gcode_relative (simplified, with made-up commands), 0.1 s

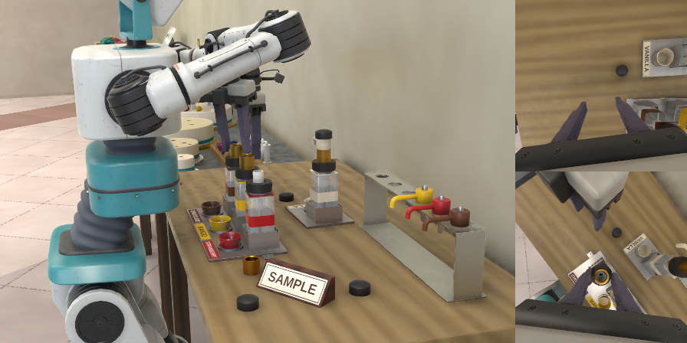R 300 109 995, 13 12 -98, 71 -71 0, 48. L 370 259 943, 1 0 -100, 12 -99 0, 69. Base. Camera -25 -1520 1364, 22 94 -25, 97 -23 -3

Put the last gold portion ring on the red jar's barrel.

T1 G91 G1 X-0.2 Y0.0 Z11.8
